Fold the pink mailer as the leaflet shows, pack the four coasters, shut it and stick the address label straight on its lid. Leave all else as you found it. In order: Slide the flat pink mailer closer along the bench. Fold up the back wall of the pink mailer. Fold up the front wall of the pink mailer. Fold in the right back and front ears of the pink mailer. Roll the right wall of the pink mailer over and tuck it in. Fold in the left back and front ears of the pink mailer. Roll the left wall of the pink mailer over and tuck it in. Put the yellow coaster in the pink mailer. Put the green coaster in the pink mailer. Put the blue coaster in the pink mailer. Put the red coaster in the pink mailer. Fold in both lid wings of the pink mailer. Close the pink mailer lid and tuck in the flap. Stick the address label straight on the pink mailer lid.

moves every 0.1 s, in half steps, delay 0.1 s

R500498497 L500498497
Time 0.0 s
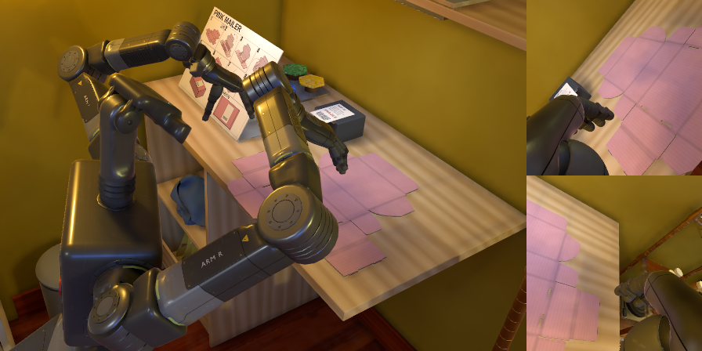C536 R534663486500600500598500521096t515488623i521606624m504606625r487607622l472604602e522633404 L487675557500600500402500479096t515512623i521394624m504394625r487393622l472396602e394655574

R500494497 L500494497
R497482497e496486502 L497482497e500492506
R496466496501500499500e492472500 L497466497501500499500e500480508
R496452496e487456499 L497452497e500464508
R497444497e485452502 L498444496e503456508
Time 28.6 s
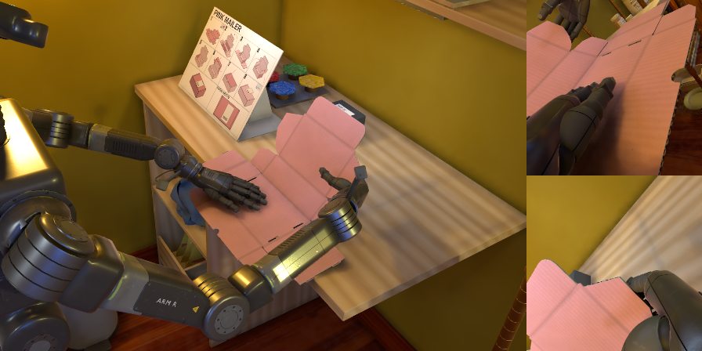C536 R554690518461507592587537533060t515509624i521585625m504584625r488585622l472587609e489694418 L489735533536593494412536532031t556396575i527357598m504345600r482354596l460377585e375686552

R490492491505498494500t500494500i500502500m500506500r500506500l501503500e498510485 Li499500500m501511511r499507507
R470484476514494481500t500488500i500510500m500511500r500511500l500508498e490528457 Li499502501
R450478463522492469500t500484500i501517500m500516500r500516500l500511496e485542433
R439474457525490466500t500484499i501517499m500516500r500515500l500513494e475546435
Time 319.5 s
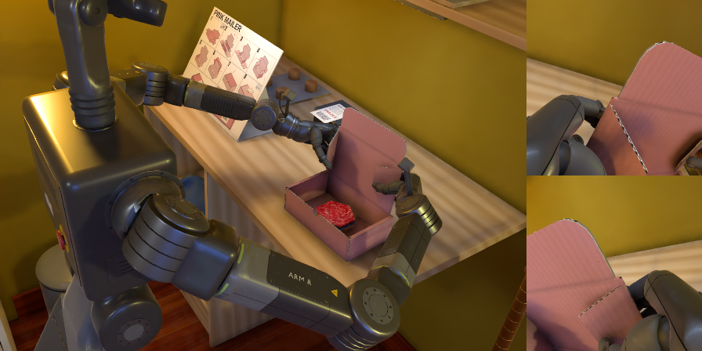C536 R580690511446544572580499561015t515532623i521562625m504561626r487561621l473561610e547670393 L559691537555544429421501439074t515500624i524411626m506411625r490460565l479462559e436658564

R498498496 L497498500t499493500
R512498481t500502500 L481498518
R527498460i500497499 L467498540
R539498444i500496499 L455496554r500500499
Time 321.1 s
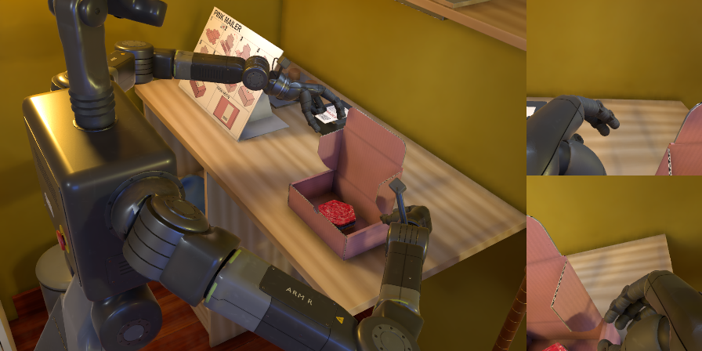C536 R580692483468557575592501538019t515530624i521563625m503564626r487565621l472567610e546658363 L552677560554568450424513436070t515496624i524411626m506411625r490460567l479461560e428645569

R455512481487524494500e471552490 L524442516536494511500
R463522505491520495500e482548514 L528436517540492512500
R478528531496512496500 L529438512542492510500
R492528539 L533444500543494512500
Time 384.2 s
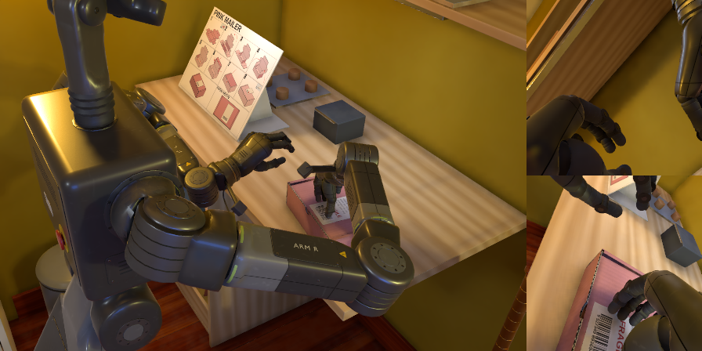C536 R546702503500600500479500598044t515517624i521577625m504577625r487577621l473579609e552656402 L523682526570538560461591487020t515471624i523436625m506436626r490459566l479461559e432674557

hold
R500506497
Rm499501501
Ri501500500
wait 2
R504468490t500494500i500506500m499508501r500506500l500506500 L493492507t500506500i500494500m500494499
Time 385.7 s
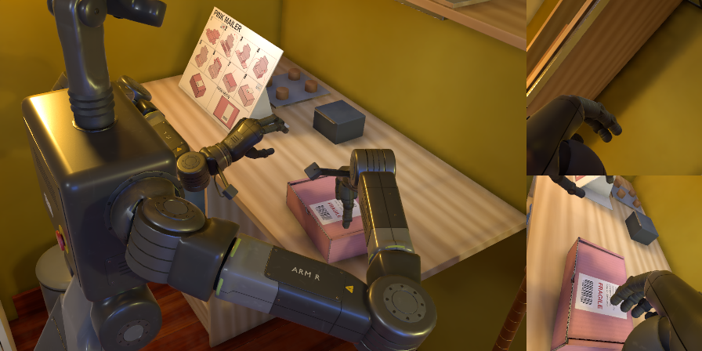C536 R554683476501600508503492600071t515504624i522589625m504590625r487589622l473588610e553649375 L517677534570538560461591487050t515486624i523421625m506421625r490459566l479461559e423668562

R529460389510532501500 L483484525
R518470425506522500500 L487486518
R507488466503510500500
hold
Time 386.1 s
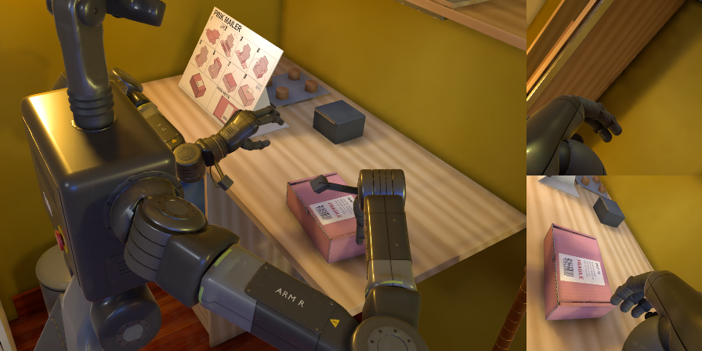C536 R559677459503599514521486597070t515504624i522589625m504589625r487589622l473588610e545644353 L514674538570538560461591488050t515486624i523421625m506421625r490459566l479461559e418664564

hold
R501498501
hold
hold
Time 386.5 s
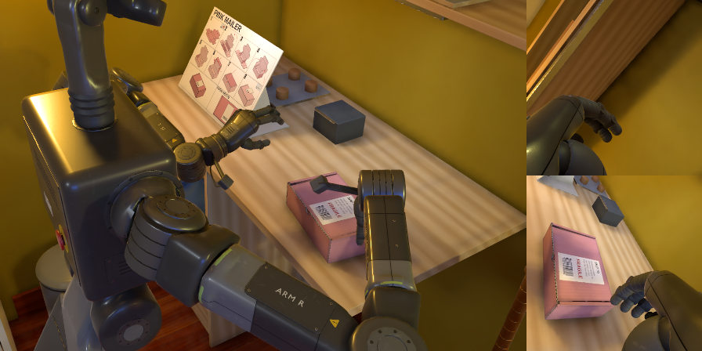C536 R559677459503599514521486597070t515504624i522589625m504589625r487589622l473588610e545644352 L515674538570538560461591487050t515486624i523421625m506421625r490459566l479461559e418664564

hold
hold
R499498501
hold
hold
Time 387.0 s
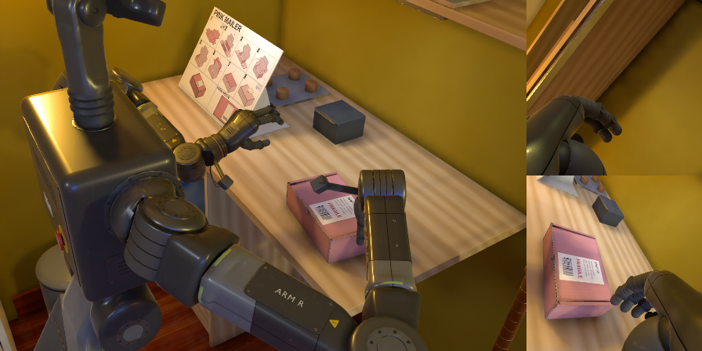C536 R559677459503599514521486597070t515504624i522589625m504589625r487589622l473588610e545644352 L515674538570538560461591487050t515486624i523421625m506421625r490459566l479461559e418664564

hold
hold
hold
hold
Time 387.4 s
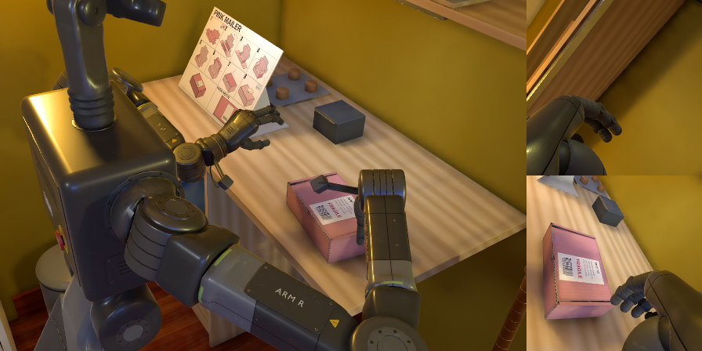C536 R559677459503599514521486597070t515504624i522589625m504589625r487589622l473588610e545644352 L515674538570538560461591487050t515486624i523421625m506421625r490459566l479461559e418664564

hold
hold
hold
hold
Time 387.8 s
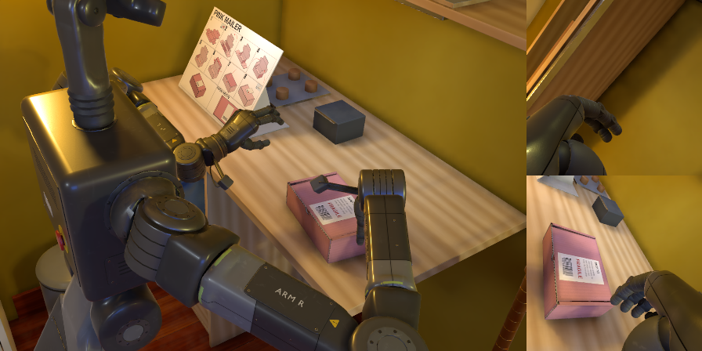C536 R559677459503599514521486597070t515504624i522589625m504589625r487589622l473588610e545644352 L515674538570538560461591487050t515486624i523421625m506421625r490459566l479461559e418664564

done
